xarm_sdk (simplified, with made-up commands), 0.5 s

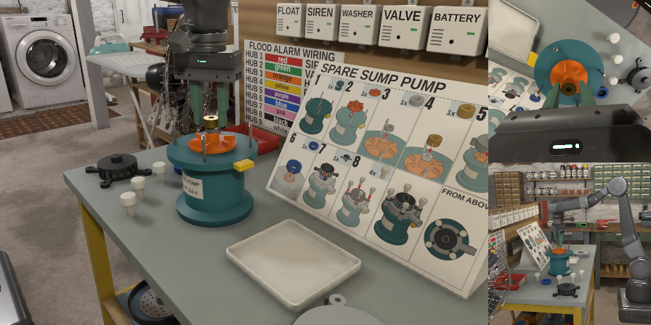R 523 -129 186, 0 0 -100, -54 84 0, 36. Base. Camera 156 -691 396, 57 72 -41, 78 -62 -1
arm.set_servo_cartesian([523.5, -129.2, 186.1, 179.9, -0.1, -147.3])
arm.set_gripper_position(278)
base.move(0.0, 0.0, 0.0)

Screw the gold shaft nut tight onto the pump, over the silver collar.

arm.set_servo_cartesian([523.4, -129.4, 185.9, 179.9, -0.1, -87.8])
base.move(0.0, -0.1, 0.0)
